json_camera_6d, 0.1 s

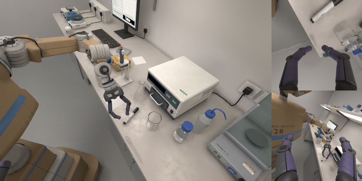R -239 140 173, -28 -67 68, 89 -46 -8, 126, tips 0 -74 146, 0 74 147. L -64 119 641, 34 88 32, 91 -40 13, 26, tips 0 22 146, 0 -21 146. Camera 679, 6 -67 -74
{"right": {"position": [-0.239, 0.140, 0.173], "rotation": [-0.367, -0.581, -0.727, 0.886, -0.456, -0.083], "gripper": 0.126, "thumb": [0.000, -0.074, 0.146], "index": [0.000, 0.074, 0.147]}, "left": {"position": [-0.064, 0.119, 0.641], "rotation": [-0.241, -0.248, 0.938, 0.909, -0.396, 0.129], "gripper": 0.026, "thumb": [0.000, 0.022, 0.146], "index": [0.000, -0.021, 0.146]}}

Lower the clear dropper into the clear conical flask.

{"right": {"position": [-0.239, 0.140, 0.172], "rotation": [-0.368, -0.580, -0.727, 0.886, -0.457, -0.084], "gripper": 0.126, "thumb": [0.000, -0.074, 0.146], "index": [0.000, 0.074, 0.147]}, "left": {"position": [-0.055, 0.165, 0.635], "rotation": [-0.439, -0.163, 0.883, 0.856, -0.374, 0.357], "gripper": 0.027, "thumb": [0.000, 0.022, 0.146], "index": [0.000, -0.021, 0.146]}}
